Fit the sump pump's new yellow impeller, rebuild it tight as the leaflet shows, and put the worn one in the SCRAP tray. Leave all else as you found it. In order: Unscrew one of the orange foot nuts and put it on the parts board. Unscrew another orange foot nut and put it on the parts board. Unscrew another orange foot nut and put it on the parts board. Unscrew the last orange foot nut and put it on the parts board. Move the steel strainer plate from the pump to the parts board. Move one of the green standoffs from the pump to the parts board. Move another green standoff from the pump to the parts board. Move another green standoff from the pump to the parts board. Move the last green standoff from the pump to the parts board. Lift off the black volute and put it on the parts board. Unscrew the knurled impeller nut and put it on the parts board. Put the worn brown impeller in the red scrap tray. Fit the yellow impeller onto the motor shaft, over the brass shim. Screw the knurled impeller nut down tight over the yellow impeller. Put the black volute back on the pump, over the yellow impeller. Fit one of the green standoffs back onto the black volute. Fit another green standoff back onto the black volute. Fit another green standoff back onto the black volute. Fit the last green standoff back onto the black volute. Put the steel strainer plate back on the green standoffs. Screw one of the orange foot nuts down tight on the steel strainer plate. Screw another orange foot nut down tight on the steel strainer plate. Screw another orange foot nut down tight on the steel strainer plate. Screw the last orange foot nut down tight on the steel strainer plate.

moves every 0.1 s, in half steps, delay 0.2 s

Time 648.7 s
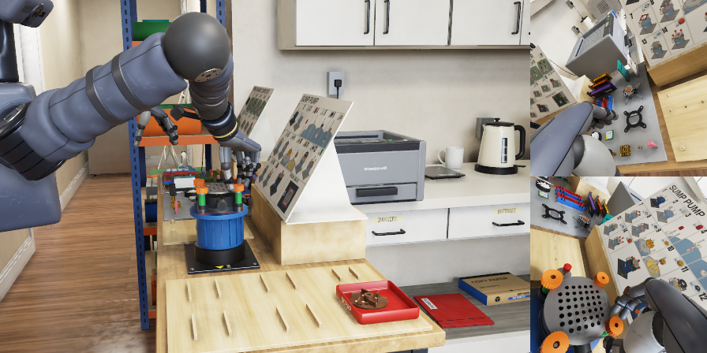C512 R486565537502600503540496591031t515524625i523570626m506569625r490540566l479539559e479495436 L423553627500600500415500448096t515512623i521394624m504394625r487393622l472396602e333538638

R504502498500436500500e524584487
R504502498500436500500e524584499
R501500498500428500500e523574517
R500500500500416500500
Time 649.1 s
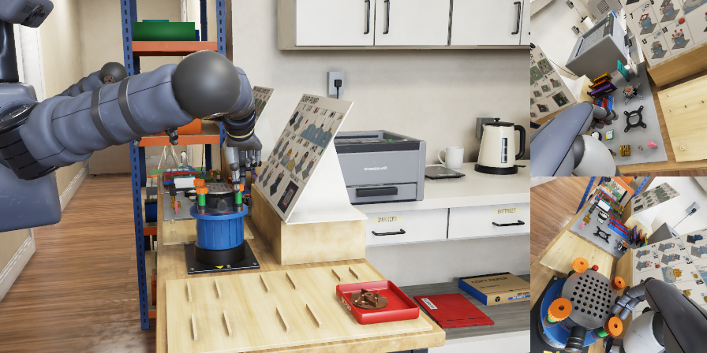C512 R487565537500600504486496599031t515524625i523570626m506569625r490540566l479539559e483511433 L423553627500600500415500448096t515512623i521394624m504394625r487393622l472396602e333538638

R502500501500408500500
R502500501500398500500
R500502503499390502500e520514603
R499502502497386500500
